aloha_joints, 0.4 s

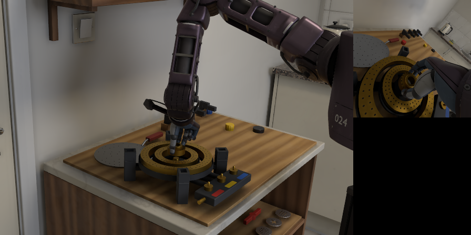R joints -47 128 -3 121 -95 68 13, 284 -422 107, 9 -11 -99, -76 -64 0, 41, tips 13 12 105, 20 65 106, 5 66 105, -9 35 47, -18 35 43. Torso joints 759. Base. Camera 846 595 613, -45 -82 -34, -88 46 5
[-0.819, 2.237, -0.055, 2.109, -1.652, 1.181, 0.219, 0.51, 0.013, 0.012, 0.105, 0.020, 0.065, 0.106, 0.005, 0.066, 0.105, -0.009, 0.035, 0.047, -0.018, 0.035, 0.043, 0.759, 0.000, 0.000, 0.000]

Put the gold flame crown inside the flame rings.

[-0.846, 2.235, -0.047, 2.098, -1.656, 1.176, 0.221, 0.33, 0.014, 0.031, 0.101, 0.019, 0.056, 0.104, 0.005, 0.056, 0.103, -0.009, 0.034, 0.048, -0.018, 0.035, 0.043, 0.759, 0.000, 0.000, 0.000]
